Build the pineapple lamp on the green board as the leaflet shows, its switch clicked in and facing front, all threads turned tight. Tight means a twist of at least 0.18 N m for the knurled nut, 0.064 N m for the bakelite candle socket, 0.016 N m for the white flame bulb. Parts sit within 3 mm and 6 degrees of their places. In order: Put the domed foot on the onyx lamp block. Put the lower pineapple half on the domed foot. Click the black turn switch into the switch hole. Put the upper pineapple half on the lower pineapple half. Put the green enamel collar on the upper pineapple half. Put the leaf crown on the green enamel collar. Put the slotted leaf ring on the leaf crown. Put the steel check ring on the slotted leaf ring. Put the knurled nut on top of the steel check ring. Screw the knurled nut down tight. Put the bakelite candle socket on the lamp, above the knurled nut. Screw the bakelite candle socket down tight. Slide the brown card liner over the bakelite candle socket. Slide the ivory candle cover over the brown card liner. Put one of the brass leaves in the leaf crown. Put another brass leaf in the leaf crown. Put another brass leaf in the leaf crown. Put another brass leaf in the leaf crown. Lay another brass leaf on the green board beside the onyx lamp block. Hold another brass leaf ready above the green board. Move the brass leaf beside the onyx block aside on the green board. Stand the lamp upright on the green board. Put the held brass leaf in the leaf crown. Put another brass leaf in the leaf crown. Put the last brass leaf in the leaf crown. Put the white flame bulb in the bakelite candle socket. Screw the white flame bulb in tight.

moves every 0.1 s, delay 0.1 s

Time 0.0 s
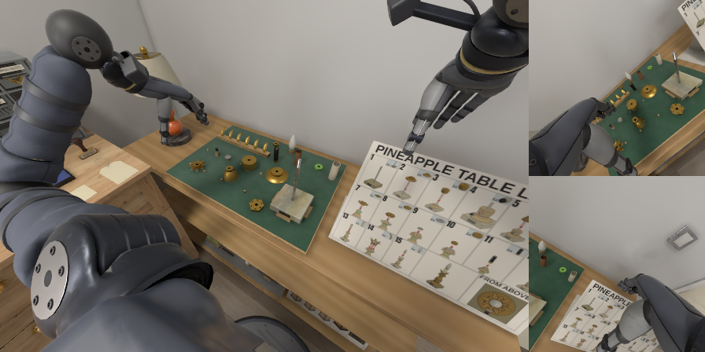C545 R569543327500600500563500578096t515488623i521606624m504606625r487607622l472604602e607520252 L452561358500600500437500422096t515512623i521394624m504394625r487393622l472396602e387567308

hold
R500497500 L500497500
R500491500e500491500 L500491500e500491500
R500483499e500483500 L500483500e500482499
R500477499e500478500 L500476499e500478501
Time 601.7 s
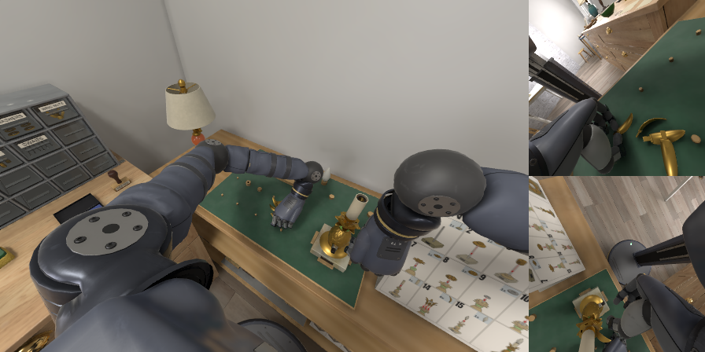C545 R554589299511578562488563423012t515528625i515566626m507544574r490540566l479539559e615545251 L517649345499600498571502571000t518465606i519445607m507456567r490459559l478459554e465578352

L500494500i500502500m500500501r500500501
L500492500
L500488500t500498500m500500501
L500484500l501501500
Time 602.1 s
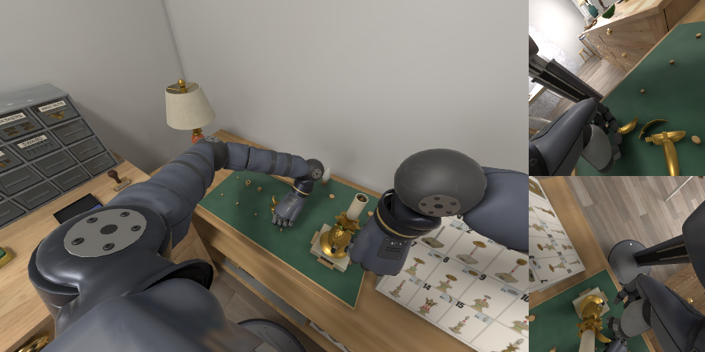C545 R554589299511578562488563423012t515528625i515566626m507544574r490540566l479539559e615545251 L517646345499600498571502571000t518464605i519446608m507456567r490458560l478459554e465575352

L500482500i500502499
L500483499m500500501
L500487499t500498499e499491502
L500492500e500491502
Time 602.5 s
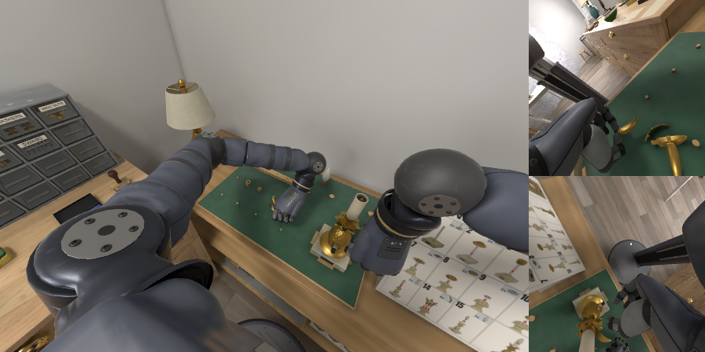C545 R554589299511578562488563423012t515528625i515566626m507544574r490540566l479539559e615545251 L517639345499600498571502571000t518464606i519446608m506456567r490459560l479460554e464573353

L500496500e500495501
Le502497501
hold
hold
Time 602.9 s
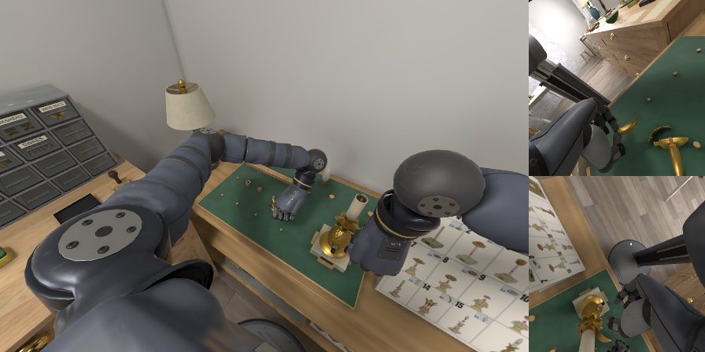C545 R554590299511578562488563423012t515528625i515566626m507544574r490540566l479539559e615545251 L517637345499600498571502571000t518464606i519446608m506456568r490459560l479460554e464570354

L500500500
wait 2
Rt500497500i500503500 L500498499500498500500
L501497499500495499500
L502498498500492498500
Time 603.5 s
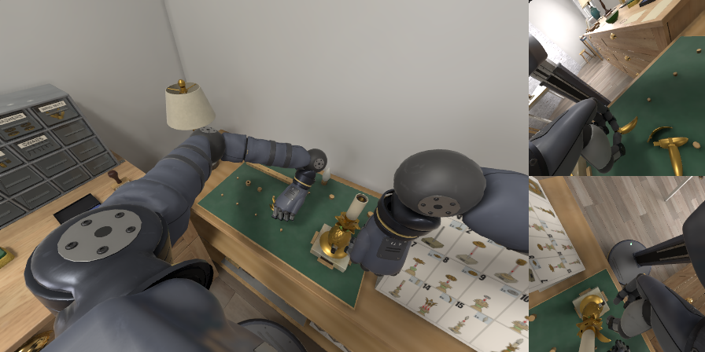C545 R554590299511578562488563423012t515527625i515566626m507544574r490540566l479539559e615545251 L517637345499600498570502571000t518464606i519446608m506456568r490459560l479460554e464570354

L503500496499488498500
L503502495499484498500i500503498
R499500500 L504504496500482498500
R497498499500501502500 L505504496500481499500m500500499
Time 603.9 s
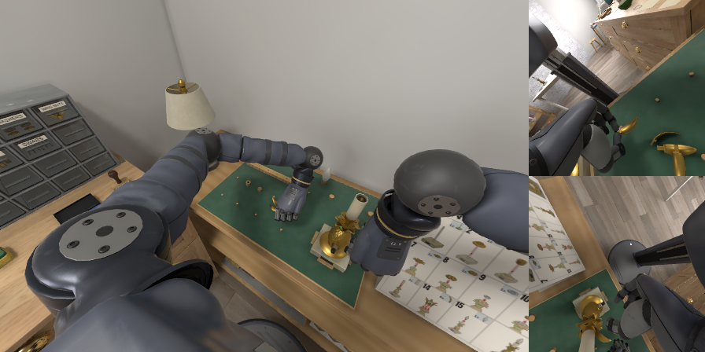C545 R554590299511578562488563423016t514525625i515568626m506544574r490540566l479539559e615545251 L518637343502600497556501583000t518464606i519446608m506456568r490459560l479460554e460571354

R494496499500502504500 L505503496500481499500
R490494498499503508500 L505503496500481500500
R485492498498505511500 L505503496500481501500
R482491500498509513500 L506502497500481501500t500497499
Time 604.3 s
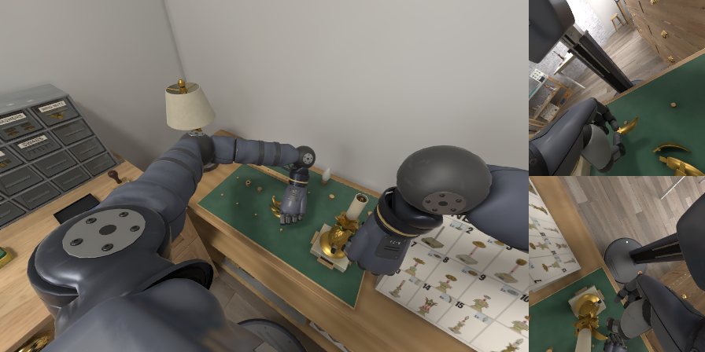C545 R551588298508579561482562423016t515525625i515568626m506544574r490540566l479539559e615546251 L521639341503600499531500595000t518464606i519446607m507456567r490459560l479460554e456573353

R481490502498511514500 L506501498499481501500i501503499l500499499
R482492504498512514500 L506500498498481502500r500500499e494499500
R484494505499514513500 L506498499498482503500
R486494507499515512500 L506497500498482504500
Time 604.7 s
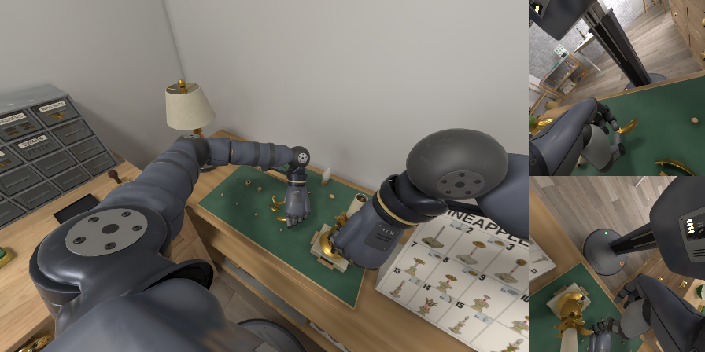C545 R543584299501581558459553426016t515525625i515568626m506544574r490540566l479539559e615548252 L523639340501600498502502600000t517464606i519447608m507456567r490459560l479459554e453573353

R488495508499515511500e500503500 L505497499497482505500
R489496509499515510500 L506496500495482505500
R490497510499516510500 L506494501494482504500
R491498511499516510500 L506493502494483504500
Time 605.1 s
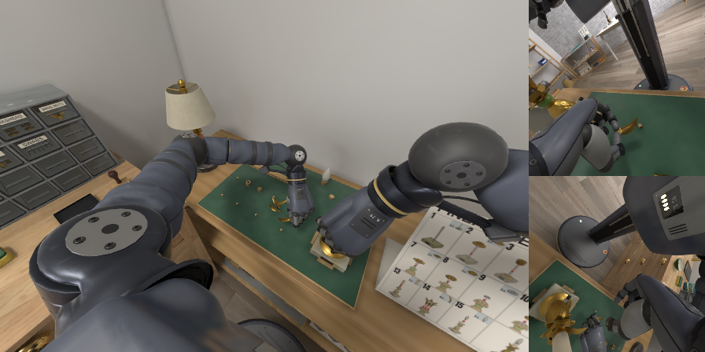C545 R537582302501583556435543437016t515525625i515568626m506544574r490540566l479539559e614550253 L526638340495600492475506597000t517464606i520447608m507456567r490459559l479459553e452573353

R493499512499517509500 L506492503493484505500
R494499512499517508500 L506491503492484505500
R494499512500517508500 L505491504491484505500
R494500512500517508500 L505490504490485505500
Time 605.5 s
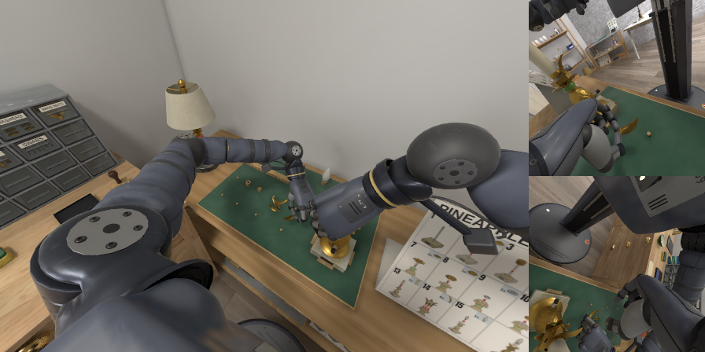C545 R534582307503584554416532456016t515525625i515568626m506544574r490540566l479539559e614553253 L528634341491598480451513586000t517464606i520447608m507456567r490459559l479459553e450574352

R495500513500517508500 L505489505489485504500e499497501
R496500513500517508500 L505488505488485504500e499498501
R496501513501517508500 L505488506488486503500
R497501513501517508500 L504488505487487502500
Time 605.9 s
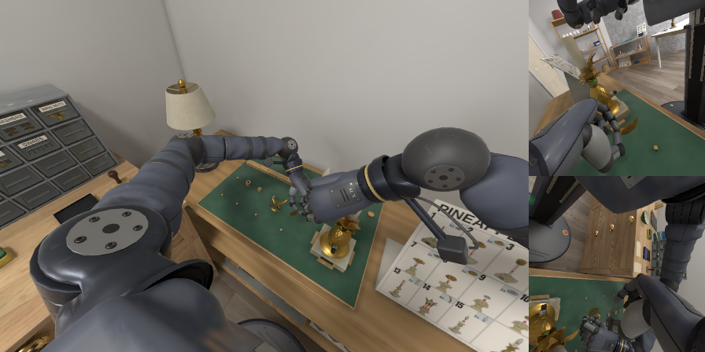C545 R532582313507585552404521479016t515525625i515568626m507544574r490540566l479539559e614555253 L530629342491592462432522569000t517464606i520447608m507456567r490459559l479459553e450573352

R497500513501517508500e502501498 L504487506486487502500
R497500513502517507500 L504487506486487501500t502497499i500503498m500500499
R498501513503517507500 L504487506485488500500
R498501513503517507500 L503487506485489499500
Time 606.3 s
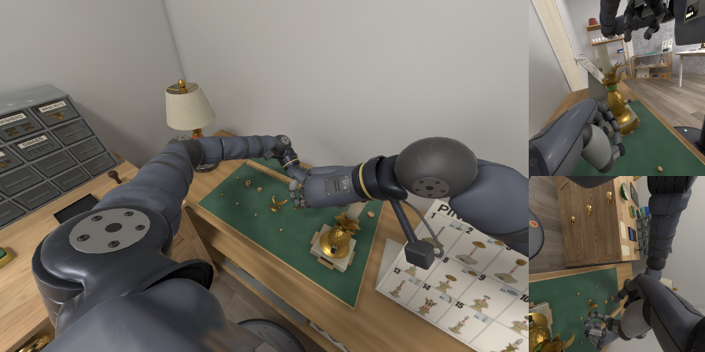C545 R531582319511585551401510505016t515525625i515568626m506544574r490540566l479539559e613556253 L533623344498582443419532549000t518464606i519447608m507456567r490459559l479459553e448575352

R498501513503517507500 L504486507485489499500e495513495
R498501512503517506500 L504486507484489498500e494519492
R498501512504517506500 L503487506484490497500e494522490
R499501512504518506500 L502486506484491495500e496522490
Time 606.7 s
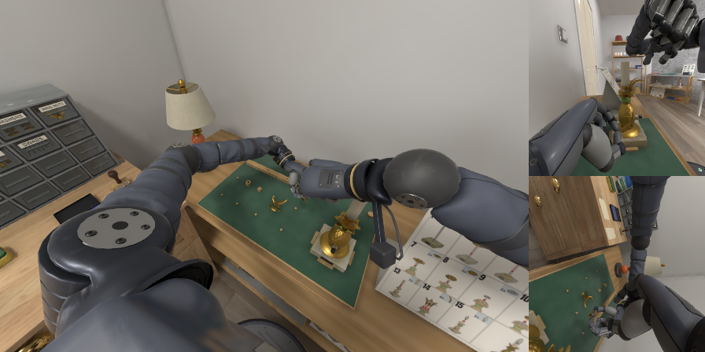C545 R530582325516584551405499531016t515525625i515568626m507544574r490540566l479539559e612558255 L535617346511567426413543526000t519463606i519447608m507456566r490459559l479459553e446580349

R499501511504518505500 L503486507484491494500e496523488
R499501511505518505500 L503486507484491494500e498524488
R499501512506518504500 L503487507484492493500e500523487
R499501512506518504500 L503487506485493492500e501522487
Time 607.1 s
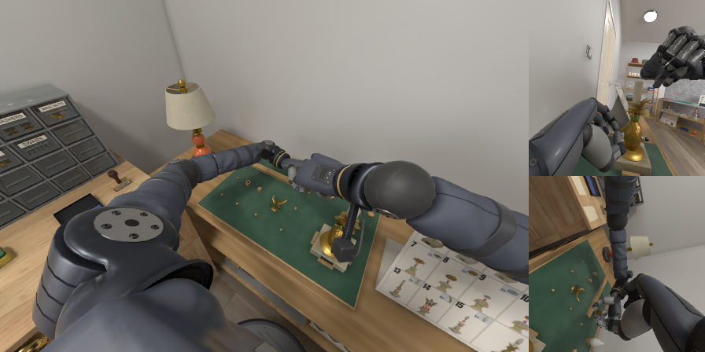C545 R530583330522583551417489555016t515525625i515568626m506544574r490540566l479539559e609562258 L536610349526546415415553503000t519463606i519447608m507456566r490459559l479459553e444590345

R500502512505518504500 L502488505487494491500e503521487
R501502512506517503500 L502490505489495492500e504519487
R501502512506517502500 L502493504491496494500e505517489
R501503512506517502500 L501495502494497495500e504513491
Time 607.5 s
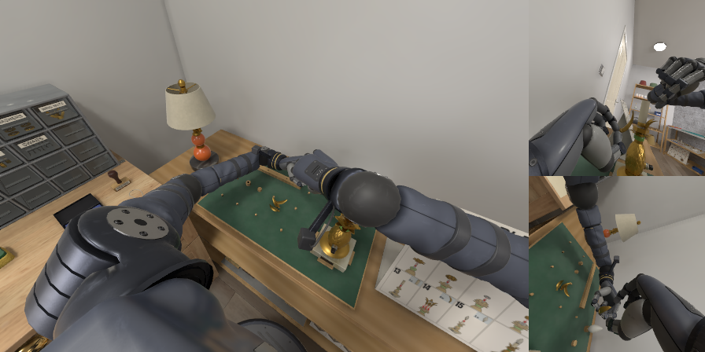C545 R530584335531580551435479573016t515525625i515568626m506544574r490540566l479539559e604566262 L538604352539525411423562484000t519463606i519447608m507456566r490459559l479459553e445599339

R501504511506516501500 L501497501497498497500e503508494
R502505510504514501500 L500498501
R502505509503511501500 L500500500499500500500
R503505507503507500500
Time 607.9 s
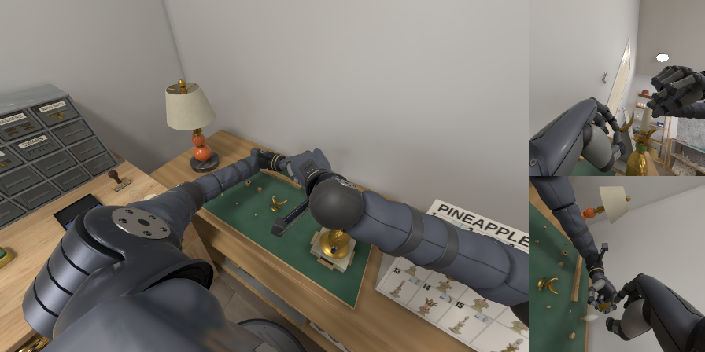C545 R531585340541577548455471585016t515525625i515568626m506544574r490540566l479539559e597570267 L538602352543518411426564477000t519463606i519447608m507456566r490459559l479459553e447603336

R503505505 Lt499498500
R502503502
R501501500500501500500
hold
